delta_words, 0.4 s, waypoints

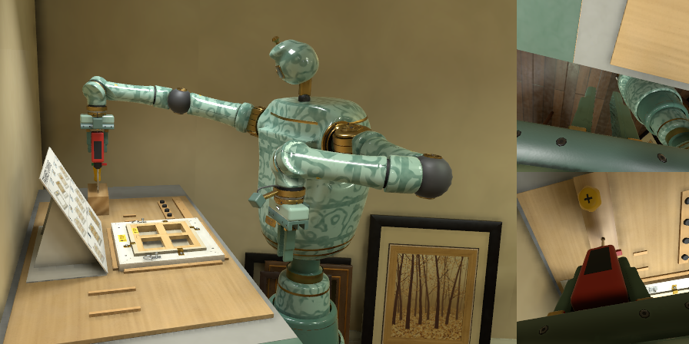R -555 326 1679, -1 100 0, 93 1 36, 42. L 81 405 991, 0 100 0, -36 0 93, 21. Base. Camera 1450, 1 22 98, 100 -5 0

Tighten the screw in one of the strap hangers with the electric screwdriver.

R right 37 up 19 near 54 tipaway 0 close 10 L right 0 B500500500
